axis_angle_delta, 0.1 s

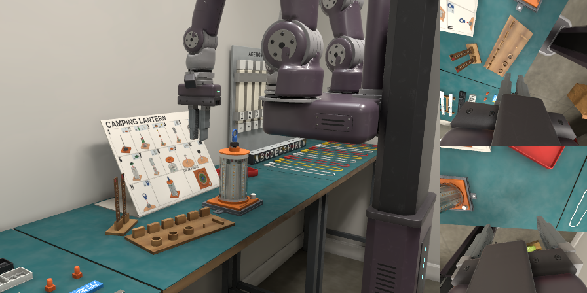R 338 -298 218, -1 0 -100, 27 -96 0, 94. L 292 201 258, 0 1 -100, -97 -22 -1, 14. Base. Camera -304 978 407, 56 -81 -18, -82 -57 2

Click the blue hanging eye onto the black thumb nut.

done
